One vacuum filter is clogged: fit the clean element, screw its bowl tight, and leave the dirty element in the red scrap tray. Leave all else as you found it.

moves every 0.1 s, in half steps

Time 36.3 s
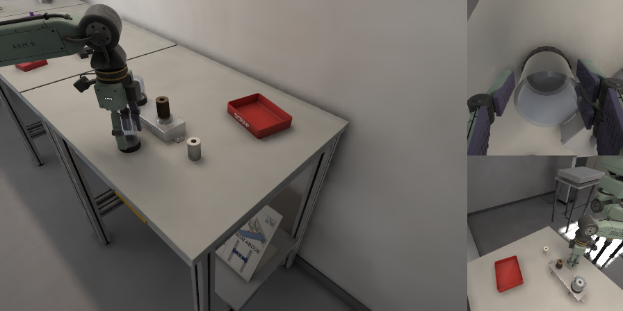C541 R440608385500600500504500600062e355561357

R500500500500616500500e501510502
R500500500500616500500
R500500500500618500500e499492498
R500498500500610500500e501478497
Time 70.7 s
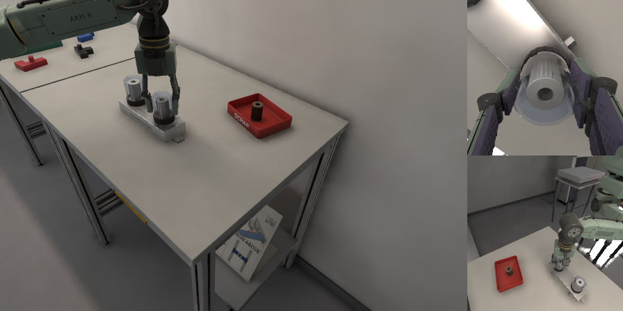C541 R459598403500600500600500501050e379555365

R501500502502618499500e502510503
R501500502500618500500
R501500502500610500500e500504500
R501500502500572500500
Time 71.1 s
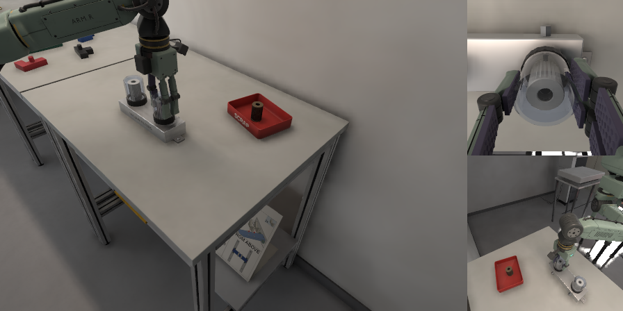C541 R459598403499600500569500427050e380557365

R501500502502528499500
hold
hold
R501500502500500500510
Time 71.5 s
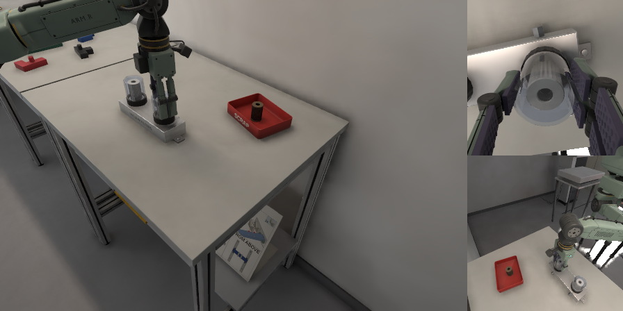C541 R459598403500600500559500419050e380557365

R501500502500500500508
hold
hold
R501500497500492500500
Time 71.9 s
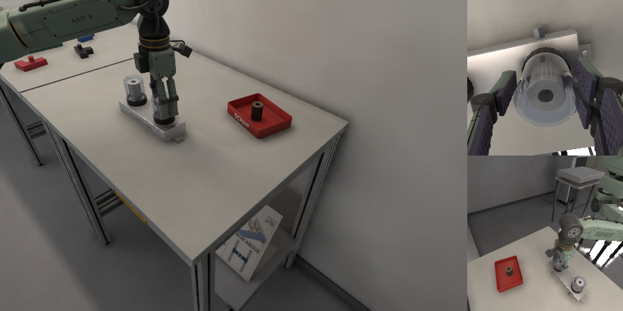C541 R459598403500600500559500419058e380557365

R502500499500452500500
R500500500500410500500e496494498
R500500500500388500500
R500500500500384500500e494482494
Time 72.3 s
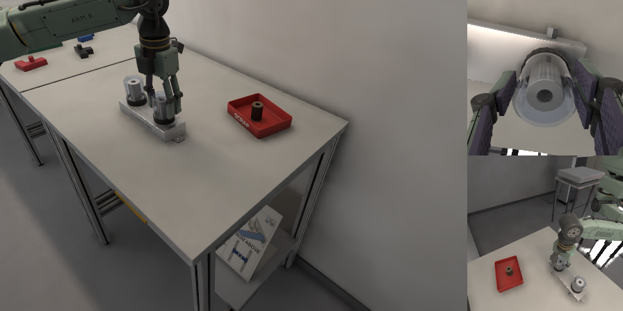C541 R459598403500600500591500459058e380556365

R500500500500382500500
R500498500500382500500
R500500500500382500500e498486497
R500500500500382500500
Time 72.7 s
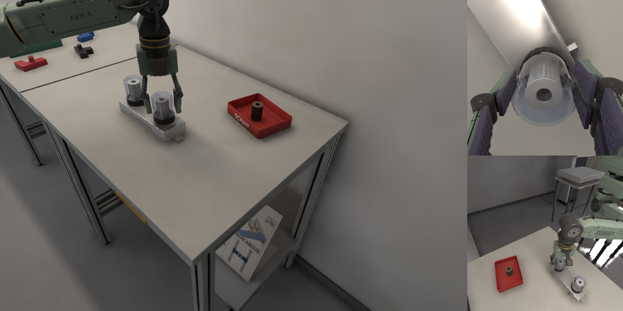C541 R459598403500600500591500541058e379553364

R498500501500384500500e497480495
R500500500500382500500
R500500500500382500500e499480494
R502500499500384500500
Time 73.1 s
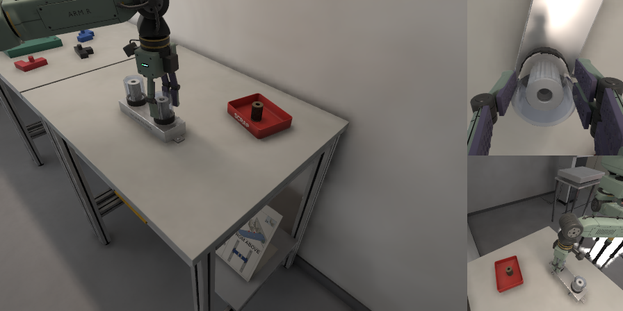C541 R459598403500600500531500595058e379550363

R500500500500384500500e499480494
R500498500500384500500
R500500500500384500500e498478492
R500500500500384500500
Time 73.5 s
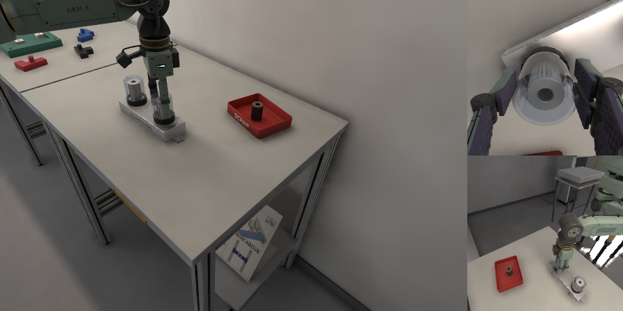C541 R459598403500600500460500592058e379546362

R500500500500384500500e499478491
R500500500500384500500
R500500500500382500500e499498498
R500500500502384499500
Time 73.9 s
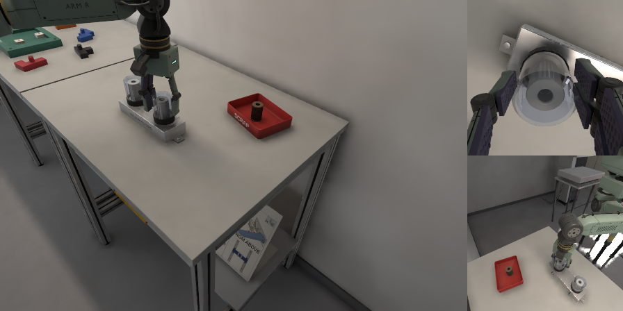C541 R459598403499600500405499532058e380543361

R500500500502382499500
R500498500500390500500e498504501
R500500500499428498500
R500502500499472498500
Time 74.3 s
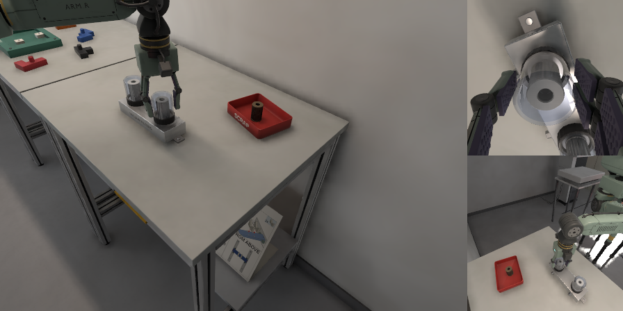C541 R459598403500600500412500453058e379543362

hold
R500498500500500500488
hold
hold
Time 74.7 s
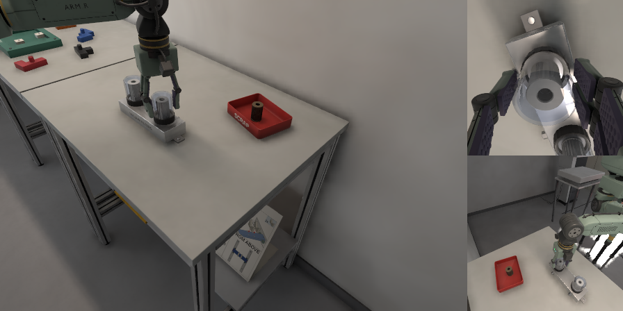C541 R459598403500600500413500451057e379543362

hold
hold
hold
R500500500500508500500
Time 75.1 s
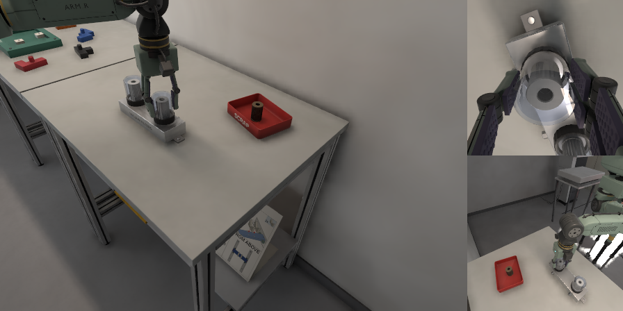C541 R459598403500600500413500451050e379543362

R500500500500546500500
R500502500500588500500
R500502500500612500500e499520506
R500500500500618500500
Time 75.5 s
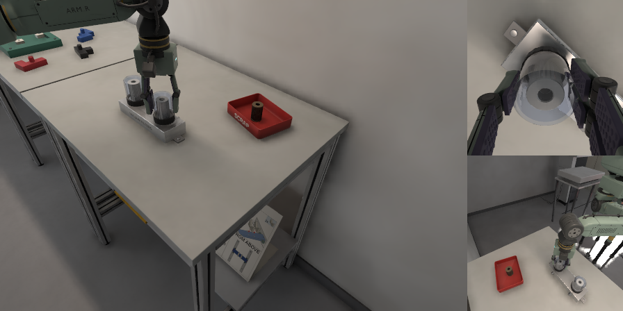C541 R459598403500600500401500511050e379547363

R500500500500618500500e500516504
R500500500500618500500
R500500500500616500500e500518504
R500500500502618499500
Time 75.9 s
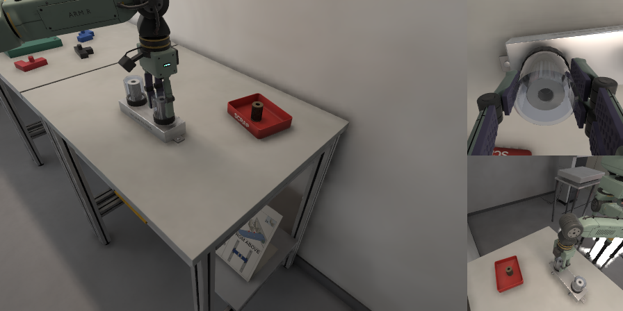C541 R459598403500600500441500581050e379551364

R500500500502616499500e500514504
R498500501500618500500
R498500501501618502500e502512503
R498500501500616500500
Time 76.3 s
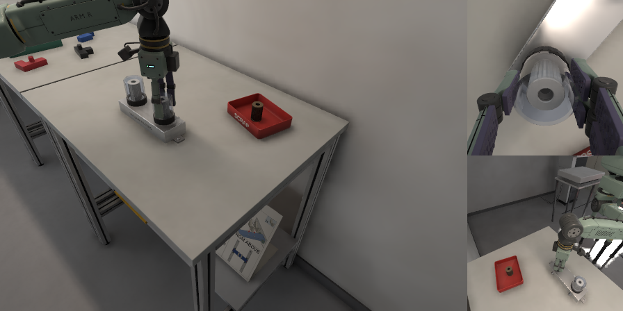C541 R459598403500600500521500598050e379554365

R498500501500616500500e501510502
R498500501502616499500
R498500501502616499500e502510503
R499500503500618500500e500502500
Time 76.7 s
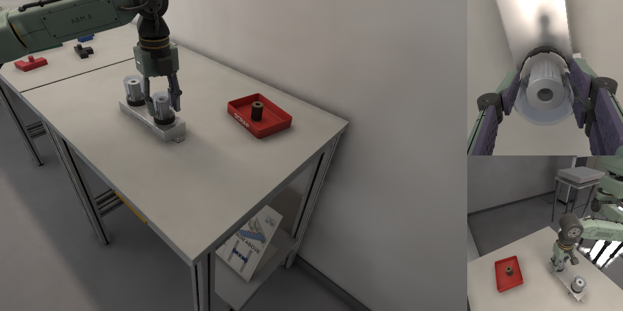C541 R459598403500600499586500551050e379557365

R501500502502618499500e498482497
R501500502502616499500e495486496
R501500502502618499500
R501500502502618499500e502512503
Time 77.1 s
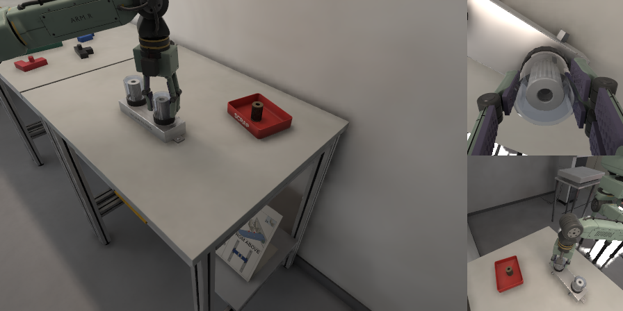C541 R459598403500600500595500470050e379556365

R501500502502618499500
R501500502500610500500e500504500
R501500502500570500500
hold
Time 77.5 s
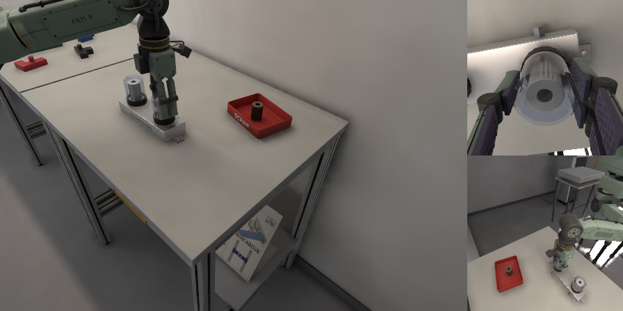C541 R459598403500600500560500420050e380557365

hold
hold
R501500502502500499510
R501500502502500499508
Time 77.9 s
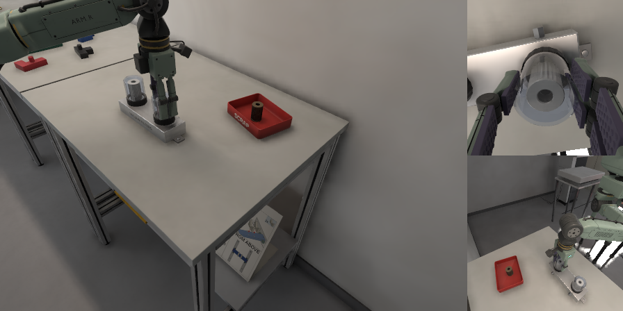C541 R459598403500600500560500420051e380557365

R500500500500500500500
hold
R502500499500476500500
R502500499500432500500
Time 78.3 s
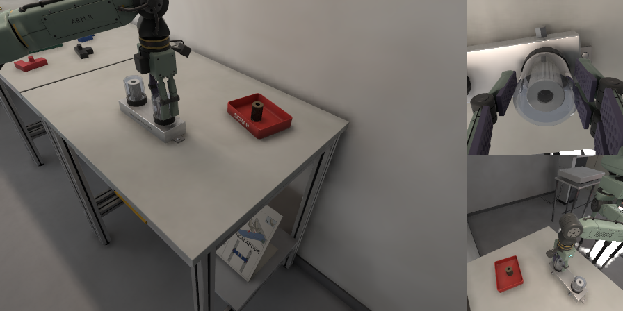C541 R459598403500600500564500423058e380557365

R500500500500398500500e499490498
R500500500500384500500
R500500500500382500500e494482494
R500500500500384500500
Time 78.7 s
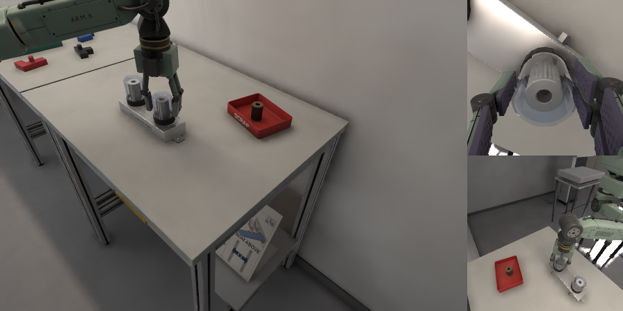C541 R459598403500600500600500499058e380555365

R498500501500382500500e498486497
R500500500500382500500
R500500500500386500500e497484495
R500500500500386500500
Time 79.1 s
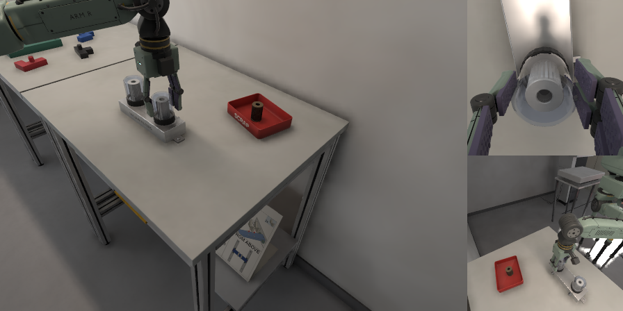C541 R459598403500600500568500573058e379553364

R500500500500384500500e496480493
R500500500500386500500
R500500500500384500500e496480493
R500500500500382500500
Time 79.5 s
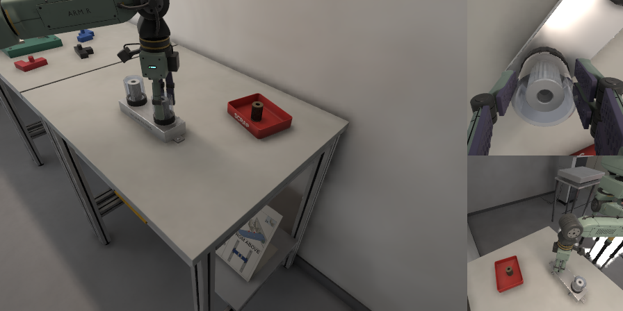C541 R459598403500600500493500600058e379549363

R500498500500384500500e498478492
R502500499500384500500
R500500500500384500500e500478493
R500500500500382500500
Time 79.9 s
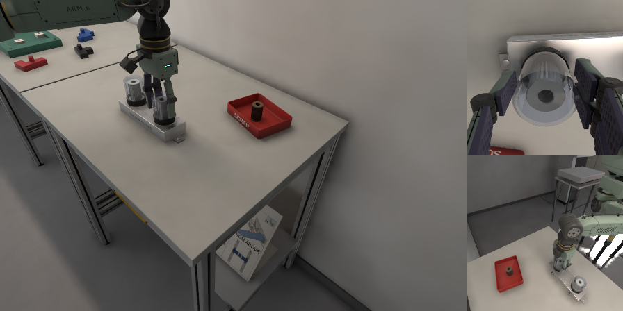C541 R459598403500600500422500562058e379545362

R500498500502384499500e500478493
R500500500502384499500e497498499
R500500500500408500500
R500502500499454498500
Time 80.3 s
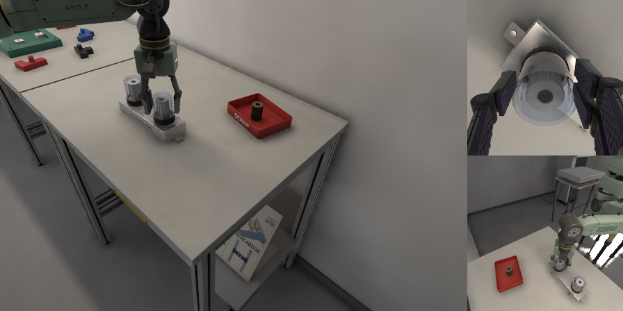C541 R459598403500600500400500497058e379543362

R500500500
hold
R500500500500500500484
hold
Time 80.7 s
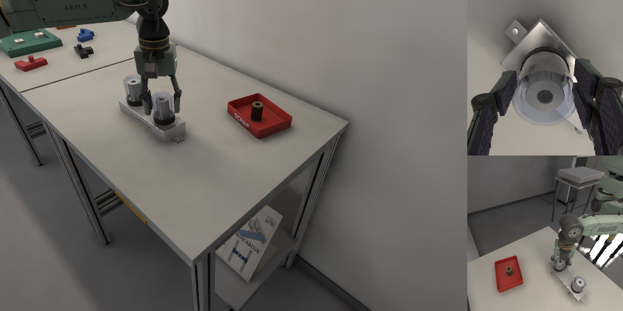C541 R459598403500600500400500494055e379543361

hold
hold
hold
hold
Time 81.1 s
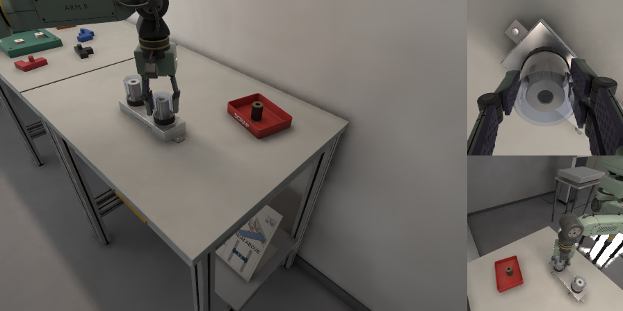C541 R459598403500600500400500494050e379543361

R500500500500526500492
R500500500500570500500
R500500500500604500500e501520506
R500500500500614500500
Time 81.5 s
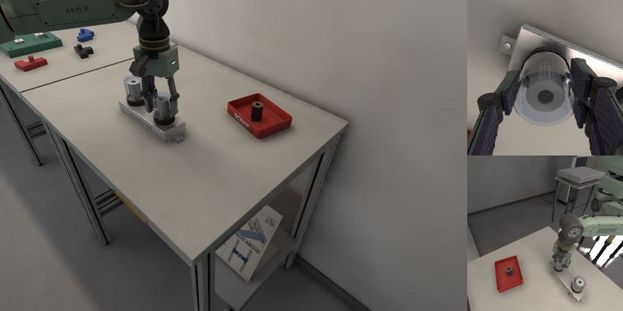C541 R459598403500600500411500545050e379546362

R500500500500618500500e501518506
R500500500501616502500
R500500500501616502500e499512503
R500500500500618500500
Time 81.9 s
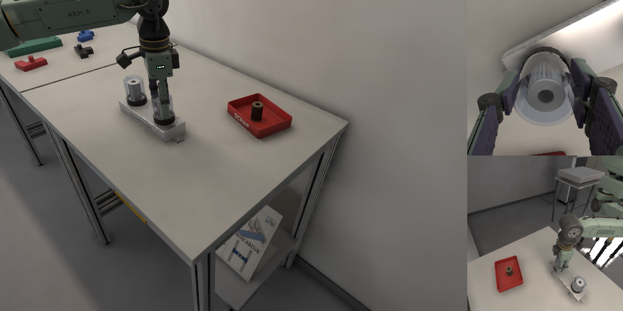C541 R459599403500600500462500593050e379550364

R498500501500618500500e500518504
R498500501502618499500
R500500500502618499500e499512503
R501498502502616499500
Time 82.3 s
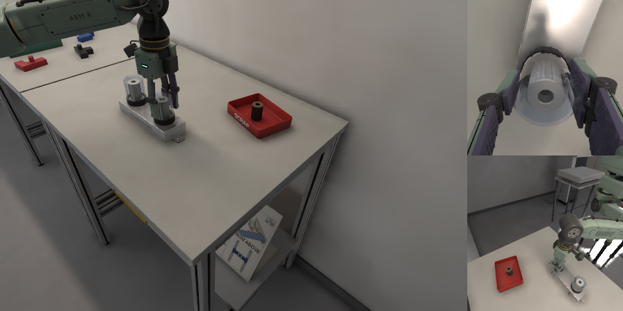C541 R459599403500600499553500585050e379554364

R501498502502618499500e502512503
R501498502502616499500
R501498502502618499500e498508501
R501498502502618499500
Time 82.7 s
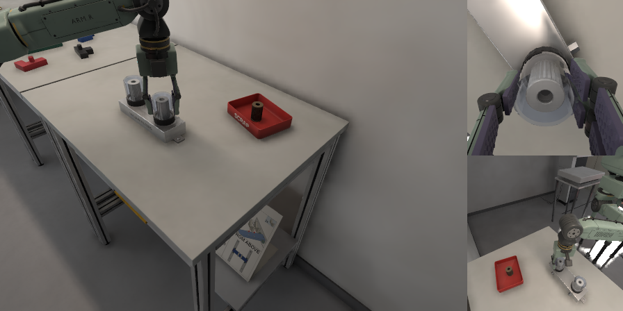C541 R459599403500600499598501518050e380557365

R501498502502618499500e497502499
R501498502502616499500e495486496
R501498502502610499500e498482497
R501498502500590500500
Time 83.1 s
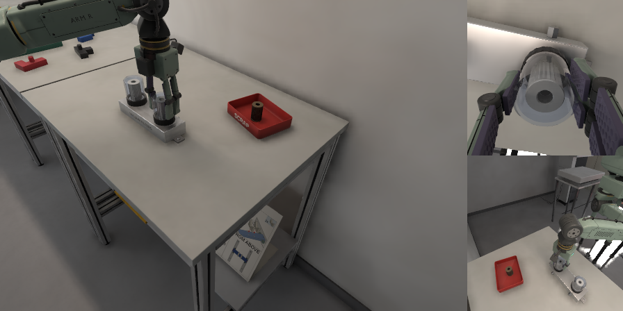C541 R459599403499600500583500444050e379555365

R501498502500570500500
R501498502499554498500e500500500
R500498500501536497500
hold
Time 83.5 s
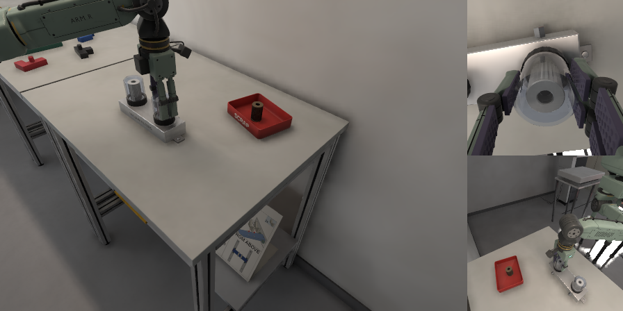C541 R459599403500600500561500421050e379556365

R500498500500508500500
hold
hold
R500498500500504500512
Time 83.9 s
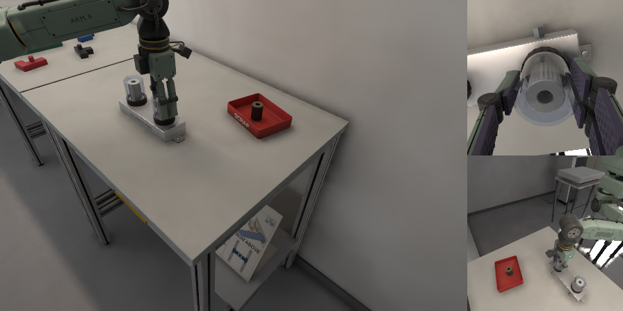C541 R459599403500600500560500420050e379556365

hold
hold
hold
hold
hold
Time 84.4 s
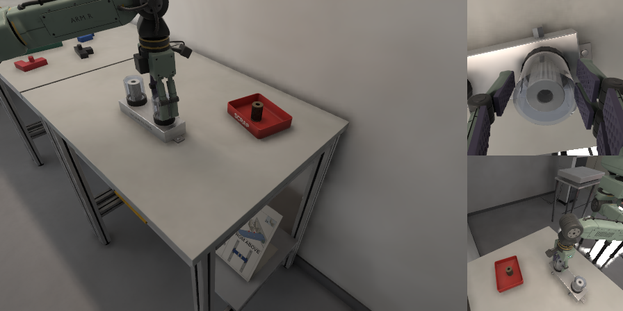C541 R459598403500600500559500419062e379556365

R500494500500500500518
R500482500
R500464500500494500500
R500448500500482500500
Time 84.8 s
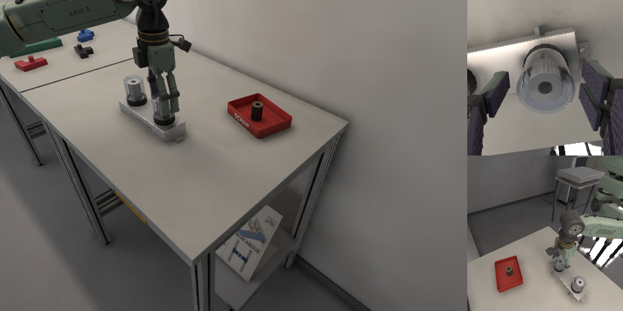C541 R459595403500600500560500420072e380554365

R502440499503474498540
R502440499507470496540e499466491
R497440495510468494500e484462486
R493442488515468491500e471464483
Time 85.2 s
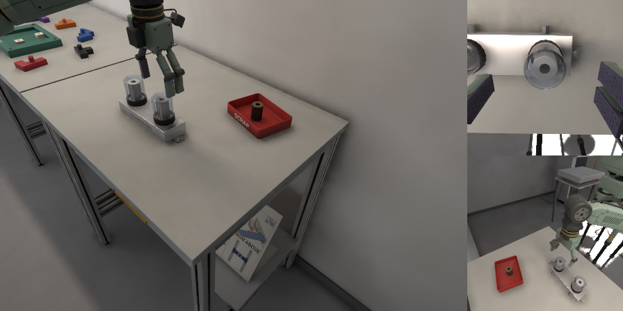C541 R459582403502600504575501434100e380547363

R487450475517470490500e455472481
R483462464518470487500e444478478
R476474454517470485500e435484474
R474482450514472484500e434490472
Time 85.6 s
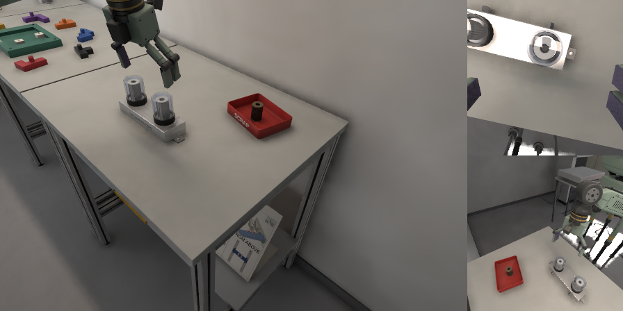C541 R455574394510597520589501455120e369542358

R477486455512474485500e445492475
R482484467509480488500e460492480
R489488478505488492500
R495494491502494496500
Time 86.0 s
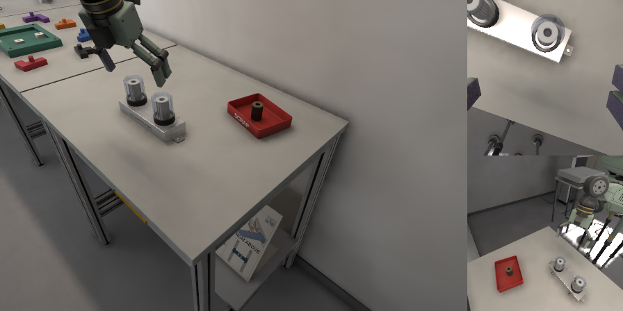C541 R452571388514595528594496466120e359541354

R499500498500498500500
hold
hold
hold
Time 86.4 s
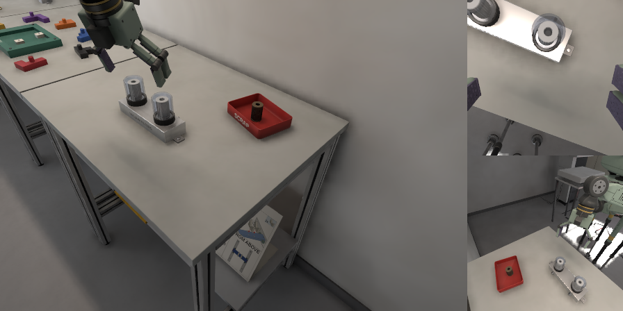C541 R452571388514595528594496467120e359541354

hold
hold
hold
hold
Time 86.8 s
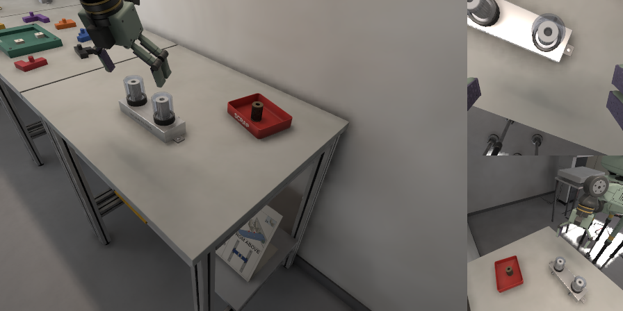C541 R452571388514595528594496467120e359541354

hold
hold
hold
hold
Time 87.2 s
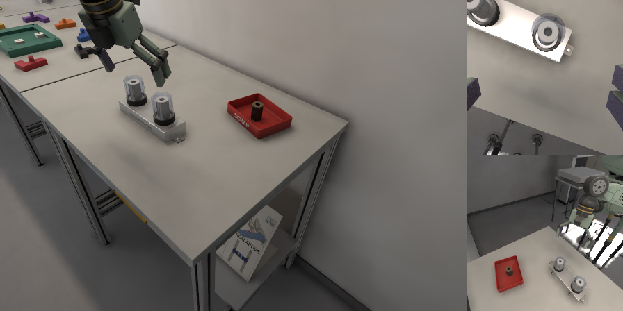C541 R452571388514595528594496467120e359541354

done
